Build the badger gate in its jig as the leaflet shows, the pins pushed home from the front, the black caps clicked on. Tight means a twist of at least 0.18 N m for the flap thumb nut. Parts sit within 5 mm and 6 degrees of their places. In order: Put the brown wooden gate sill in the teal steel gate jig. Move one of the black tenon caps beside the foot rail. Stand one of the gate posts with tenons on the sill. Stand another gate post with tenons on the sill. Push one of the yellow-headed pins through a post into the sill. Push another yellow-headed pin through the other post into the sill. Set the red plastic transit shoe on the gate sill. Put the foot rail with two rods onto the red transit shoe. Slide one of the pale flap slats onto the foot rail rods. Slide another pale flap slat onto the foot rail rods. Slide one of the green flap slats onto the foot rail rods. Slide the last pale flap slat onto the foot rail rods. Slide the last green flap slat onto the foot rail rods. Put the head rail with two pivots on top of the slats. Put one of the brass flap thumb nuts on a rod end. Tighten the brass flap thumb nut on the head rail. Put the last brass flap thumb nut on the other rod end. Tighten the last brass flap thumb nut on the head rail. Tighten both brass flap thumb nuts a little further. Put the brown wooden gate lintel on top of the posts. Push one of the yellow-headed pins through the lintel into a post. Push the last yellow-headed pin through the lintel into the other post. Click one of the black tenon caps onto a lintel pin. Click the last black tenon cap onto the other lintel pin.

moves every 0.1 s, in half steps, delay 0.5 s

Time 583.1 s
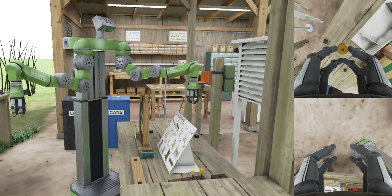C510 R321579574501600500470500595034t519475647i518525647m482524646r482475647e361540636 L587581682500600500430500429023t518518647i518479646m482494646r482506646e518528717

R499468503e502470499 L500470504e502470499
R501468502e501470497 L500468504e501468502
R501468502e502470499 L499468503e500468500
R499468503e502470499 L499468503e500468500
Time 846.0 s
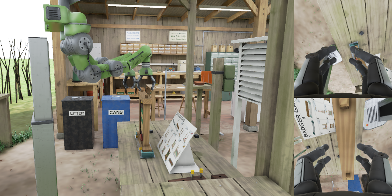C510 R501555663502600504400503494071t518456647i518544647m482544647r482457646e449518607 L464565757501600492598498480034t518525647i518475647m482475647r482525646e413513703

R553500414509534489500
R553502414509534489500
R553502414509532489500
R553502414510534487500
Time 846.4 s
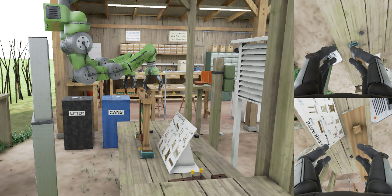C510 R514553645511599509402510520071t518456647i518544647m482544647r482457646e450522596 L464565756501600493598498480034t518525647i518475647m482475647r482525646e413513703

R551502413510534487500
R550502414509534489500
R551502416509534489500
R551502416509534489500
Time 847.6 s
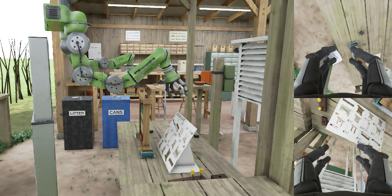C510 R549554590543590508449517584071t518456647i518544647m482544647r482457646e456537573 L464565756501600493598498480034t518525647i518475647m482475647r482525646e413513703

R551502416509534489500
R551502416507534488500
R550500417508534486500
R548502420510532487500
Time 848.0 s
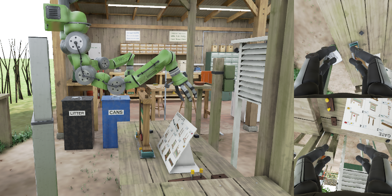C510 R561555571552586503473513596071t518456647i518544647m482544647r482457646e461538567 L464565756501600493598498480034t518525647i518475647m482475647r482525646e413513703

R542502431507528491500
R532500446506522492500
R517498472502512494500
hold
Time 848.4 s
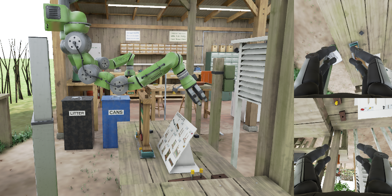C510 R573556552558581494500507600071t518456647i518544647m482544647r482457646e466537561 L464565756501600493598498480034t518525647i518475647m482475647r482525646e413513703

R496498502
R496498502500500500500
B499500500
B491503500
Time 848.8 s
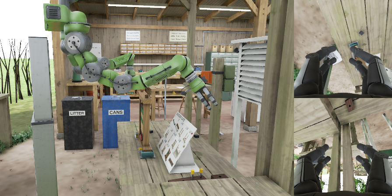C510 R583556536562577487521500598071t518456647i518544647m482544647r482457646e472534556 L464565756501600493598498480034t518525647i518475647m482475647r482525646e413513703

B477508499
B465513499
B463514499
B470511499
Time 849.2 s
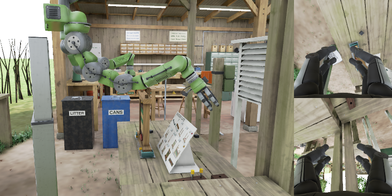C510 R583556536562577485523500597071t518456647i518544647m482544647r482457646e472534556 L464565756501600493598498480034t518525647i518475647m482475647r482525646e413513703

B484506499
hold
hold
hold
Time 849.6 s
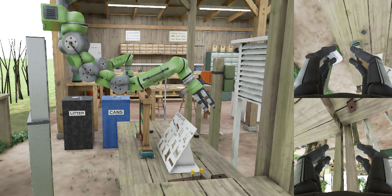C510 R576558534562577485523500597071t518456647i518544647m482544647r482457646e462534555 L457566755500600493598499480034t518525647i518475647m482475647r482525646e403513702

hold
hold
hold
hold
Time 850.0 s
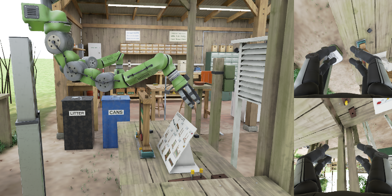C510 R561554534563576485523500597071t518456647i518544647m482544647r482457646e454533555 L443564755502600493598497480034t518525647i518475647m482475647r482525646e395513702

hold
hold
R509506502
R501504498 L503502500
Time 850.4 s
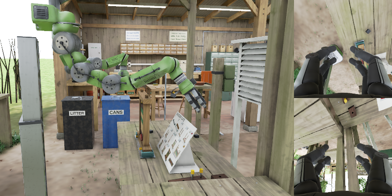C510 R567558534562577485523500597071t518456647i518544647m482544647r482457646e454534555 L449566755500600493598499480034t518525647i518475647m482475647r482525646e396513702

R495506496e500510500 L494506498e500510500
R491512495e503518500 L490514497e500520500
R491520498e503526500 L491524498e503528502
R496530502e504532501 L496532499e503532502
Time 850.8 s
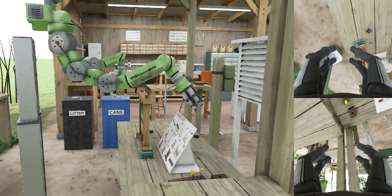C510 R564556534562577485523500597071t518456647i518544647m482544647r482457646e454533555 L446565755501600493598498480034t518525647i518475647m482475647r482525646e395513702

R500542503e503538502 L500540500e503540502
R502548501e502542501 L502548501e503544502
R500552500e500546500 L500554500e502548501
R497548498e500544500 L497548498e502548501
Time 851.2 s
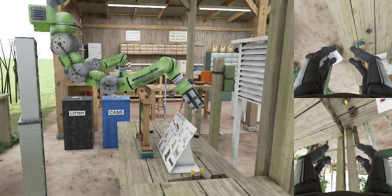C510 R565559533562577485523500597071t518456647i518544647m482544647r482457646e454536554 L447567755501600493598498480034t518525647i518475647m482475647r482525646e395516702

R495540496e502542501 L494540498e502544501
R496536499e503540500 L496536499e503540502
R497538500e503540502 L496540499e503542502
R499540502e502540501 L498542499e503542502
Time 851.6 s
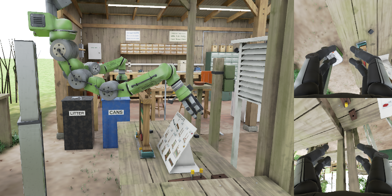C510 R565568534562577485523500597071t518456647i518544647m482544647r482457646e454544555 L447576755501600493598498480034t518525647i518475647m482475647r482525646e395524702

R498542499e502540501 L498544499e503542502
R498540499e502540501 L498540499e503540502
R497540500e502540501 L498538499e503540502
R497538500e502540501 L498538499e503540502
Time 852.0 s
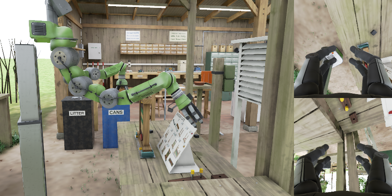C510 R565578533562577485523500597071t518456647i518544647m482544647r482457646e453554555 L446586755501600493598498480034t518525647i518475647m482475647r482525646e395534702

R496540499e502540501 L497540500e503542502
R498538499e503540500 L497540500e502540501
R498540499e503540500 L498540499e502540501
R497538500e502540501 L498538499e502540501
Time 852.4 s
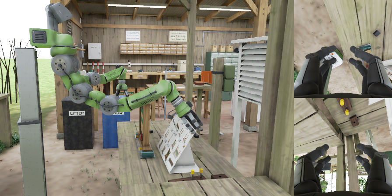C510 R565587533562577485523500597071t518456647i518544647m482544647r482457646e453563555 L447596755500600493598498480034t518525647i518475647m482475647r482525646e395544702

R497540500e502540501 L497540498e502542501
R498538499e502538501 L496538499e502540501
R498538499e502538501 L497538500e503540502
R497538500e502538501 L498540499e503540502
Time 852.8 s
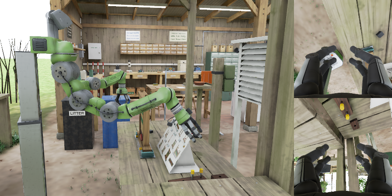C510 R565596534562577485523500597071t518456647i518544647m482544647r482457646e453573555 L447605755501600493598498480034t518525647i518475647m482475647r482525646e395553702

R497536500e502538501 L498538499e502538501
R498534499e503536500 L498534499e502536501
R498538499e502538501 L497536500e502538501
R497540500e502538501 L498540499e502540501
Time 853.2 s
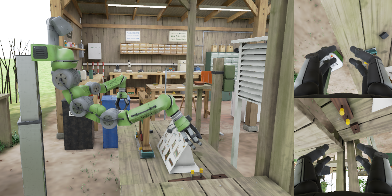C510 R565605534562577485523500597071t518456647i518544647m482544647r482457646e453582555 L447614755501600493598498480034t518525647i518475647m482475647r482525646e395562702

R497536500e502536501 L498536499e502538501
R498532499e503534500 L498534499e502536501
R498534499e503536500 L497536500e502536501
R497536500e502538501 L496536499e502536501
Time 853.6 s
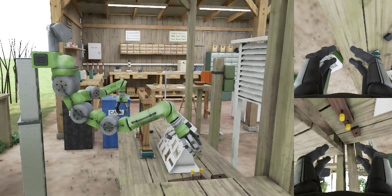C510 R565614534562577485523500597071t518456647i518544647m482544647r482457646e454590555 L447622755501600493598498480034t518525647i518475647m482475647r482525646e395570702

R497532500e502536501 L498530499e502534501
R498522499e504530501 L498524499e503530502
R498512499e504520501 L498516499e503520502
R497506500
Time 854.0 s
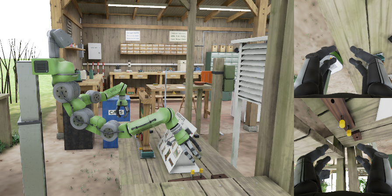C510 R565622533562577485523500597071t518456647i518544647m482544647r482457646e453598555 L447631755501600493598498480034t518525647i518475647m482475647r482525646e395579702

hold
hold
hold
hold
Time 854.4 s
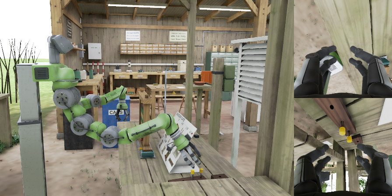C510 R565629534562577485523500597071t518456647i518544647m482544647r482457646e454606554 L447638755501600493598498480034t518525647i518475647m482475647r482525646e395586702

E495500
E476500
R498498499 E445500
E413500
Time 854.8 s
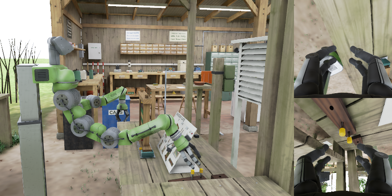C510 R565630534562577485523500597071t518456647i518544647m482544647r482457646e454608555 L447639755501600493598498480034t518525647i518475647m482475647r482525646e395587702

E393500
E391500
E409500
E442500
hold
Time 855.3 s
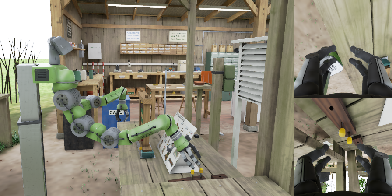C510 R565630534562577485523500597071t518456647i518544647m482544647r482457646e454607555 L447639755501600493598498480034t518525647i518475647m482475647r482525646e395587702

hold
hold
hold
hold
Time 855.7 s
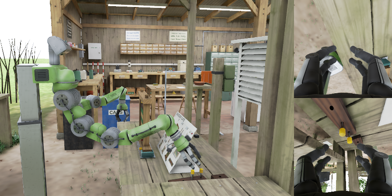C510 R565630533562577485523500597071t518456647i518544647m482544647r482457646e454607554 L447639755501600493598498480034t518525647i518475647m482475647r482525646e395587702

hold
Rt500503500i500497500m500497500r500503500
Rt500508500i500492500m500492500r500509500
Rt500512500i500488500m500488500r500512500
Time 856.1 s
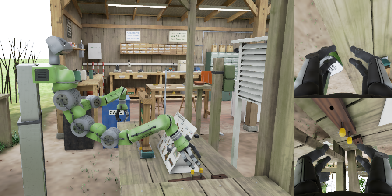C510 R565630534562577485523500597071t518456647i518544647m482544647r482457646e454607554 L447639755501600493598498480034t518525647i518475647m482475647r482525646e395587702

Rt500512500i500488500m500488500r500512500
Rt500505499i500493499m500493499r500507499
Rt500521493i500469490m500469490r500530490
Rt500503500i500497500m500497500r500503500
Rt500513497i500483495m500483495r500517495
Rt500492503i500511504m500511504r500489504
Ri500509503m500509503
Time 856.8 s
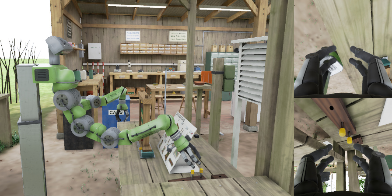C510 R565630534562577485523500597049t518468647i518533647m482533647r482467647e454607555 L447639755501600493598498480034t518525647i518475647m482475647r482525646e395587702

hold
hold
hold
hold
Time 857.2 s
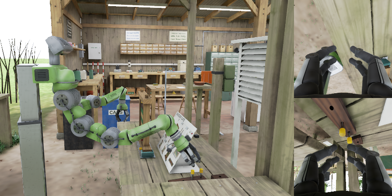C510 R565630534562577485523500597023t518479645i518518644m482518644r482482644e454607555 L447639755501600493598498480034t518525647i518475647m482475647r482525646e395587702

hold
R498498502
hold
hold
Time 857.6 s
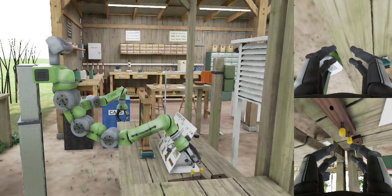C510 R565630534562577485523500597038t518473646i518526647m482527647r482474646e454607555 L447639755501600493598498480034t518525647i518475647m482475647r482525646e395587702

hold
R496516500
R494532498500498500500
R496544498
R498544500
R498536500
R498520500
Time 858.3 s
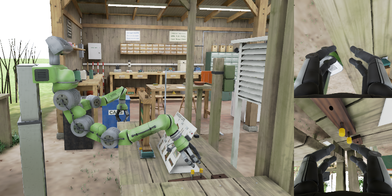C510 R565630534562577485523500597038t518473646i518526647m482527647r482474646e454607555 L447639755501600493598498480034t518525647i518475647m482475647r482525646e395587702

hold
hold
hold
Rt500505500i500495500m500495500r500504500
